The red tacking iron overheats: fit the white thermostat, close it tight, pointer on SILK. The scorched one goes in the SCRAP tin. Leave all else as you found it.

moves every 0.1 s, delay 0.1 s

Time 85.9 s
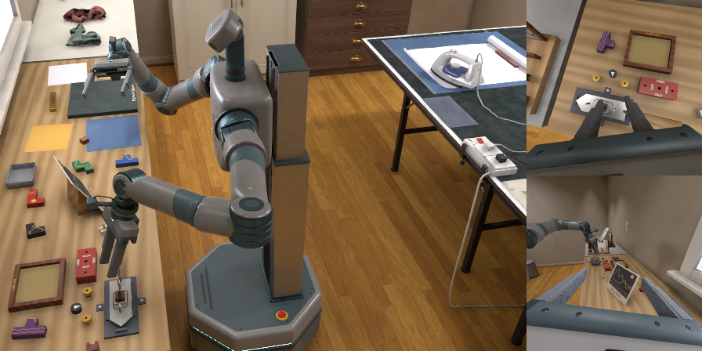C536 R364736693496523403401511506128e402792788 L401780525468593481448499586041e501721503

L518513482499519501500e524576512
L516514485498517501500e522549512
L513516489498514500500
L508511494499509500500
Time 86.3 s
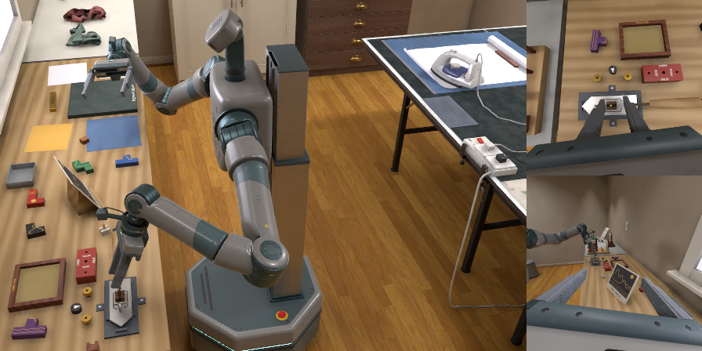C536 R364736693496523403401511506128e402792788 L406784519463592489470499595042e508752506

L504506497
hold
hold
hold
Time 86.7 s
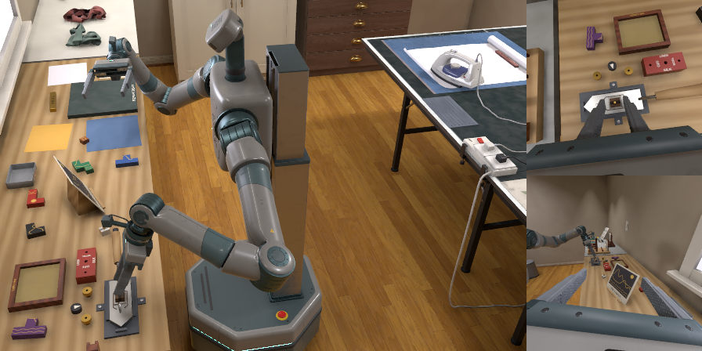C536 R364736693496523403401511506128e402791788 L408788518462592492478500597042e511757508

L501505501
L500512501
L501519501
L501522501
L501519501
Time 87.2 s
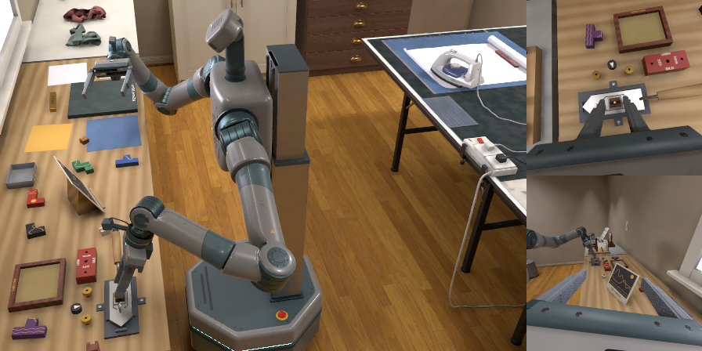C536 R364736693496523403401511506128e402792788 L408791518462592491477500597042e512758509

L501514501
hold
L501503500499500500480
hold
